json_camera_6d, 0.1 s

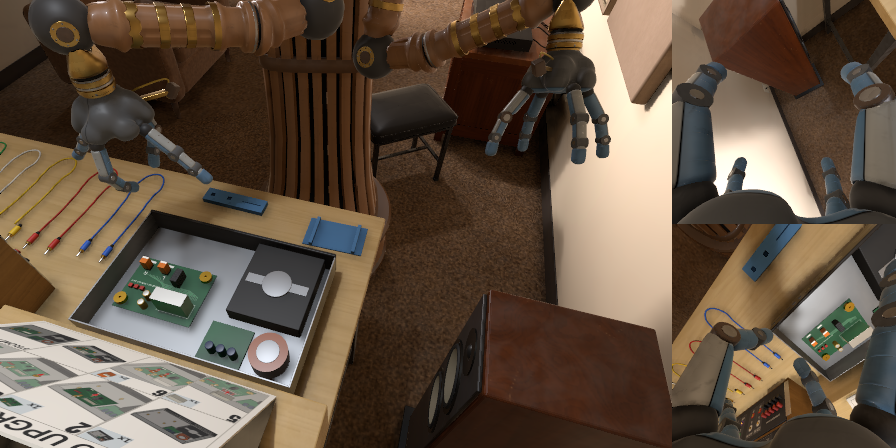R -382 -103 787, 3 65 76, -28 73 -62, 50, tips 0 -35 179, 146 0 158, 0 35 179, -144 0 160. L 421 -150 796, -2 96 28, -100 -2 1, 195, tips 0 110 179, 110 0 179, 0 -110 179, -110 0 179. Base. Camera 753, 0 -63 -78
{"right": {"position": [-0.382, -0.103, 0.787], "rotation": [0.959, 0.193, -0.206, -0.281, 0.733, -0.619], "gripper": 0.050, "thumb": [0.000, -0.035, 0.179], "index": [0.146, 0.000, 0.158], "middle": [0.000, 0.035, 0.179], "ring": [-0.144, 0.000, 0.160]}, "left": {"position": [0.421, -0.150, 0.796], "rotation": [-0.013, 0.276, -0.961, -1.000, -0.022, 0.007], "gripper": 0.195, "thumb": [0.000, 0.110, 0.179], "index": [0.110, 0.000, 0.179], "middle": [0.000, -0.110, 0.179], "ring": [-0.110, 0.000, 0.179]}, "base": [0.000, 0.000, 0.000]}

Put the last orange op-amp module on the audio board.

{"done": true}
